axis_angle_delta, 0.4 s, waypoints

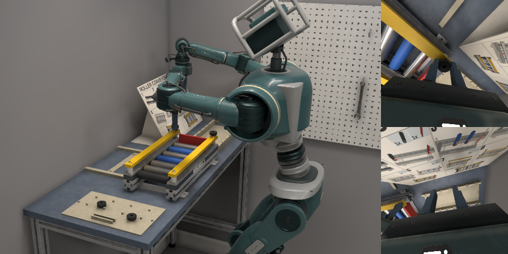R 540 -342 1020, 0 -1 -100, -2 -100 1, 38. L 466 -108 929, 0 0 -100, 49 -87 0, 29. Base. Camera -318 1537 1586, 37 -86 -34, -92 -40 1

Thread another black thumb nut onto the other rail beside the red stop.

right rotation: 0.67 -0.02 0.74 0.5
left position: -0.1 0.0 -0.1; rotation: 0.01 0.01 -1.00 49.2; gripper: 0.0
base: 0.0 -0.1 0.0
